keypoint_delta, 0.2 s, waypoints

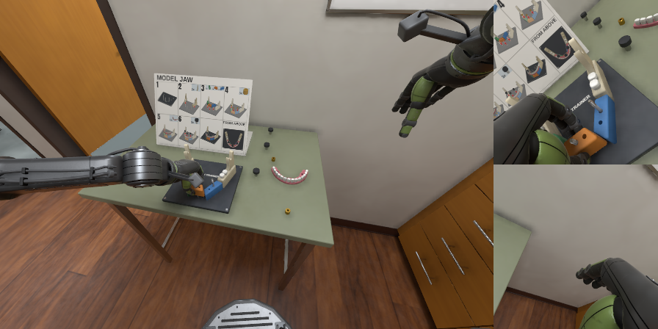R 353 198 353, 1 100 1, 46 -1 89, 96, tips 15 -12 123, 21 106 124, 4 106 125, -13 107 122, -28 104 102. L -165 436 342, 0 100 3, -26 3 -97, 18, tips 15 -30 124, 23 -63 125, 7 -63 126, -10 -43 56, -22 -42 51. Base. Head -3 44. Camera 1354, 0 70 72, 100 0 0

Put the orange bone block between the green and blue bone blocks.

R500500500500500500500500500 L499505500505499514497500486t501475491i499512496m499513495r500500500l500500500 B500500500
